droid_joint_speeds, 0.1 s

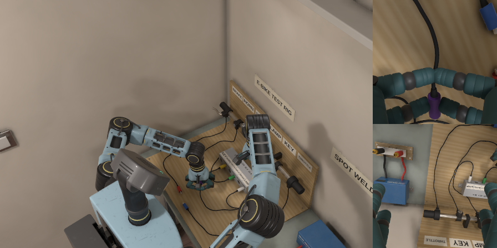R joints 137 13 -117 77 -43 90 143, 468 -45 1203, 0 0 -100, 0 100 0, 112, tips 19 -66 131, 19 66 131, -19 66 131, -19 -66 131. L joints 71 59 -92 109 75 -72 13, 432 229 851, 2 -6 -100, -77 63 -5, 0, tips 19 5 108, 19 -6 109, -19 -12 108, -19 11 108. Torso joints 723. Base. Camera -204 -709 2398, 38 59 -71, 80 -60 -7

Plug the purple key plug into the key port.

[0.00, -0.01, 0.00, -0.02, 0.00, 0.01, -0.01, 0.00, 0.000, 0.000, 0.000, 0.000, 0.000, 0.000, 0.000, 0.000, 0.000, 0.000, 0.000, 0.000, 0.27, -0.03, -0.19, -0.49, 0.40, 0.12, -1.84, 1.00, 0.000, 0.000, 0.000, 0.000, 0.000, 0.000, 0.000, 0.000, 0.000, 0.000, 0.000, 0.000, -0.006, 0.000, 0.000, 0.00]
